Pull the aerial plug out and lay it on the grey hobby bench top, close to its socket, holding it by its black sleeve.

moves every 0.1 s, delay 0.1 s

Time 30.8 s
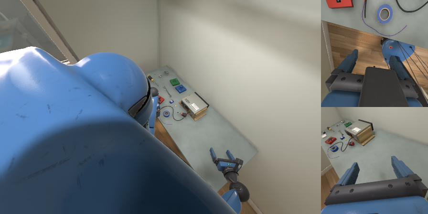C557 R596678287510550586599503487094e529645185 L487682361500600500559500420094e478647285

hold
L504500500501500498500
L511500501503500495460
L523499503506501491460
L537499504509501486460
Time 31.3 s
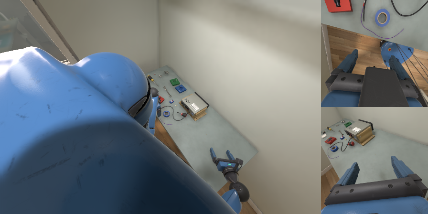C557 R596678287510551586599503487094e529645185 L491682362505600503559500419094e478647284

L548500504511501484500
L556500504511502484500
L559501503509502485460
L559503503508502487460
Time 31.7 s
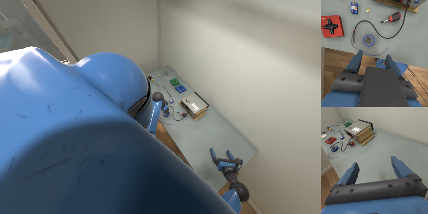C557 R596678287510550586599503487094e529645185 L513682364527594518557499418061e477647279

L559504504508501489465
L558505504507501490500
L554507504505502492500
L550509504504502494500
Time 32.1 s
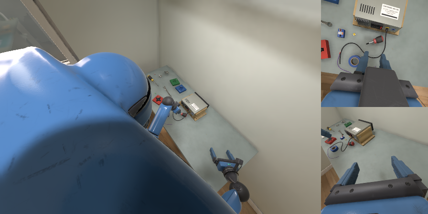C557 R596678287510551586599503487094e529645185 L539685365542587527555499417028e476647279

L542510504503501496500
L533509503502501497500
L523507503
L514505502
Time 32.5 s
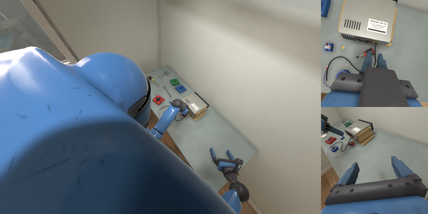C557 R596679287510551586599503487094e529645185 L555689367547584529554499416019e480647285

L506503501
L502500501501500500500
L500499500
hold
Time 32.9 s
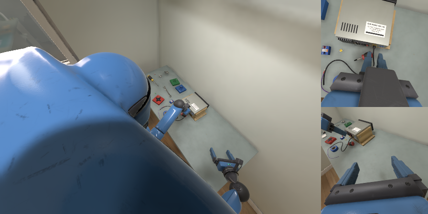C557 R596678287510550586599503487094e529645185 L558690368547583530554500416019e482647287

L500500500
L502504502
L505510504
L508516506
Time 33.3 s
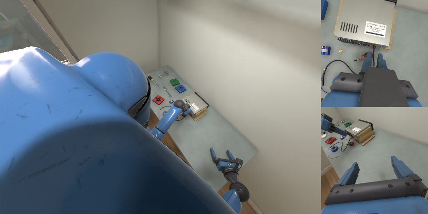C557 R596678287510550586599503487094e529645185 L559691368547583530554500416019e482647288

L509522507
L508522506
L507518505
L505513503
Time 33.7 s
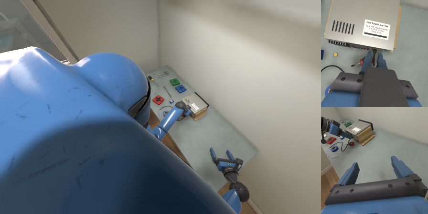C557 R596679287510551586599503487094e529645185 L562701371547583530554500416019e485647291

L504509502
L502506502
L501502501
L500501500
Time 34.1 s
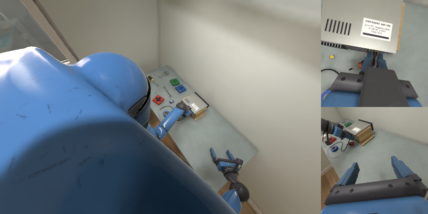C557 R596678287510550586599503487094e529645185 L564704372547583530554500416019e486646293

L500500500500500500481
hold
hold
hold
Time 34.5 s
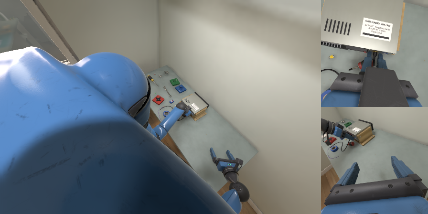C557 R596678287510550586599503487094e529645185 L564705372547583530554500416019e486646293

L500500500
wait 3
L499500499
L497500498
L493500496
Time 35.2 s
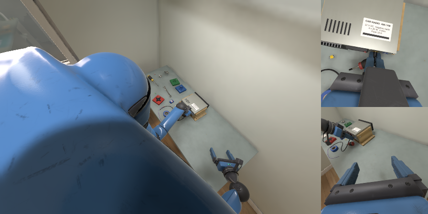C557 R596678287510550586599503487094e529645185 L564705372547583530554500416009e486646293

L489500493
L485500490
L483500489
L486500490
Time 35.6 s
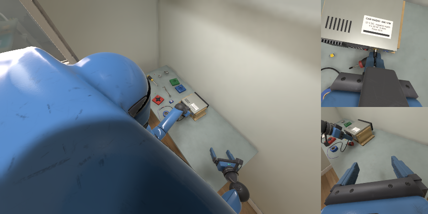C557 R595679287510551586599503487094e528645184 L561705370547583530554500416009e483647290

L492499495
L497500498
L500501500
hold
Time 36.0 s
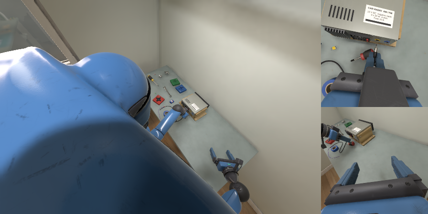C557 R596678287510550586599503487094e529645185 L558704368547583530554500416009e482647288

hold
hold
hold
L499499500
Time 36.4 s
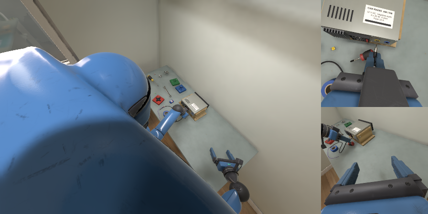C557 R596679287510550586599503487094e529645185 L557705368547583530554500416009e481647287

hold
hold
hold
hold
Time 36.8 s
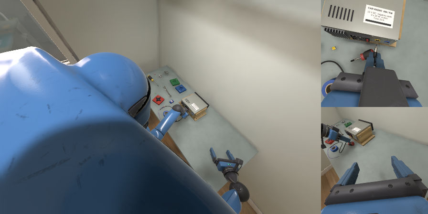C557 R596679287510550586599503487094e529645185 L557705368547583530554500416009e481647287

L502499496498501502500
L504499492497500505500
L508501486496500507500
L511505480495500508500
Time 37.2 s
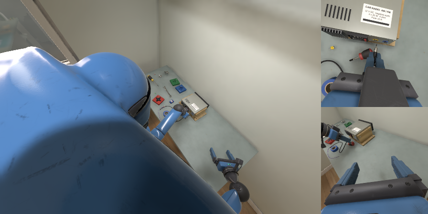C557 R596678287510550586599503487094e529645185 L558704366544586528554500416009e483647288

L511512482494500509500
L508518487494500509500
L504520492494500508500
L501518497495500508500
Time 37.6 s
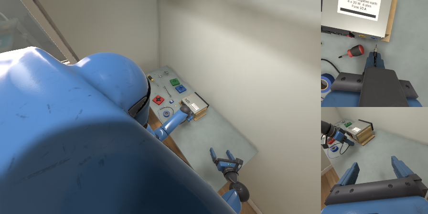C557 R596678287510550586599503487094e529645185 L563710359532593521554500416009e487646292

L500514499495500508500
L499511499495500507500
L499507500497500505500
L500504500
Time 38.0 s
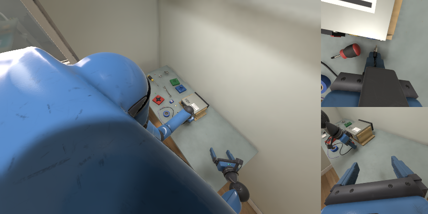C557 R596678287510551586599503487094e529645185 L563717358521597513554500416009e493645297

hold
hold
hold
L500500500500500500519
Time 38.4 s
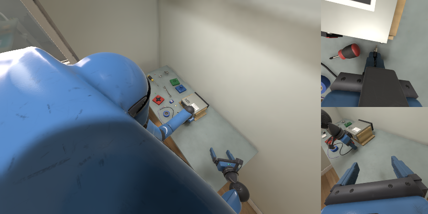C557 R596678287510550586599503487094e529645185 L563718358519597512554500416009e494645298

hold
hold
hold
hold
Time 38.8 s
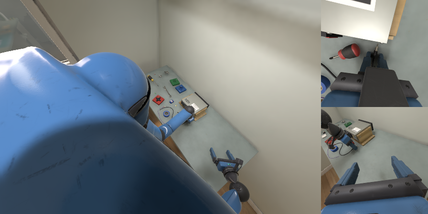C557 R596679287510550586599503487094e529645185 L563718358519597512554500416028e494645298

hold
L500496500500500499500
L500490500501500497500
L498480499504500495540
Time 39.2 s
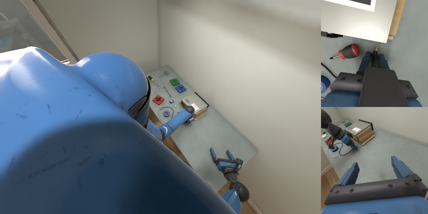C557 R596678287510550586599503487094e529645185 L563717358519597512554500416028e494645297

L496468498506500492540
L495459497507500489540
L493454496507500487540
L492456495507500488540
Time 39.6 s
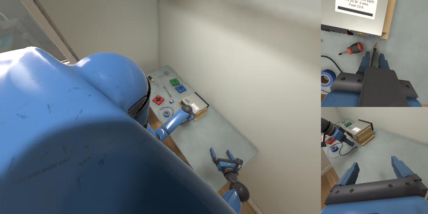C557 R596679287510550586599503487094e529645185 L561704357531593520554500416035e486647290

L493463495507500490540
L494474496505500492530
L495484497503500495500
L497491498
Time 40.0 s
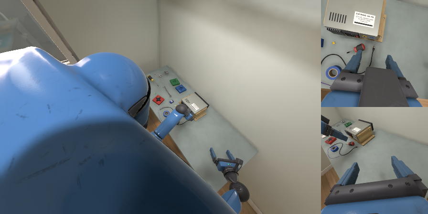C557 R596678287510550586599503487094e529645185 L558688355545585529554500416079e477647281

hold
hold
hold
hold
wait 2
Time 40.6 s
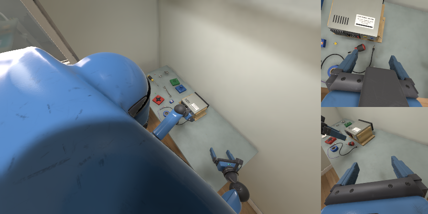C557 R596678287510550586599503487094e529645185 L557685354546584530554500416093e475647280

hold
hold
L501501501
hold
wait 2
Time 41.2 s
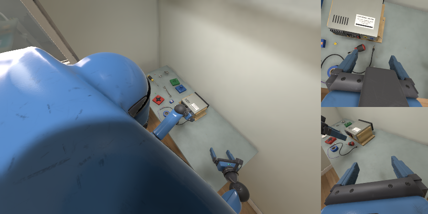C557 R596678287510550586599503487094e529645185 L558686355546584529554500416093e476647280

hold
hold
hold
hold
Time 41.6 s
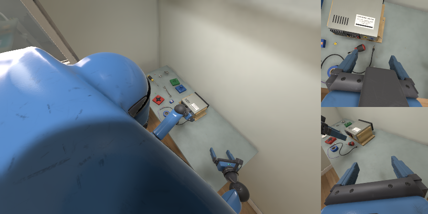C557 R596678287510550586599503487094e529645185 L558686355546584530554500416093e476647280

hold
hold
hold
hold
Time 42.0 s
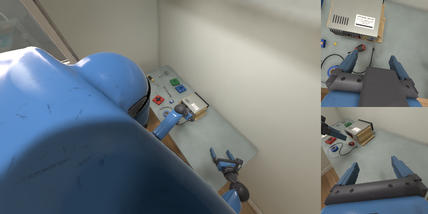C557 R596678287510550586599503487094e529645185 L558686355546584530554500416093e476647280

done
